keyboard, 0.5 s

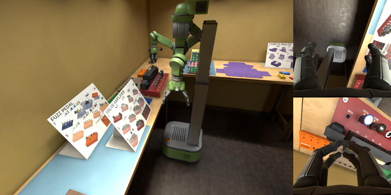R 50 506 1570, -4 100 2, 18 2 -98, 0, tips 19 -7 146, 18 6 146, -18 8 147, -18 -10 147. L 157 519 798, 0 100 0, -98 0 18, 126, tips 18 74 147, 18 -74 147, -18 -74 147, -18 74 147. Base. Camera 722, -2 51 86, 100 4 0

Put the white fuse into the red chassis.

R> d84 f67 s4 k1 q10 l1 L> d1
